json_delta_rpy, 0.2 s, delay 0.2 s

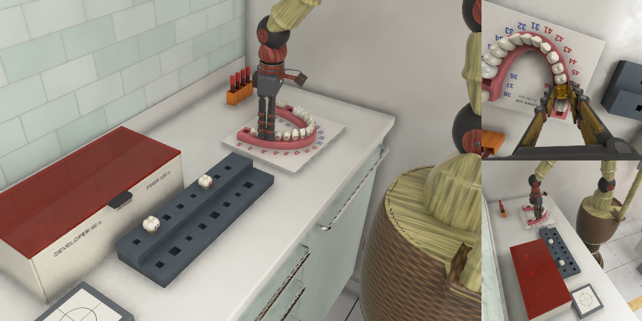R 557 -99 66, 1 0 -100, -27 96 -1, 29. Camera 30 828 710, 45 -68 -58, -83 -56 0

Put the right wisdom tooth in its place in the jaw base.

{"arm": {"position": {"x": -0.1, "y": 0.1, "z": 0.5}, "grip": 0.29}}
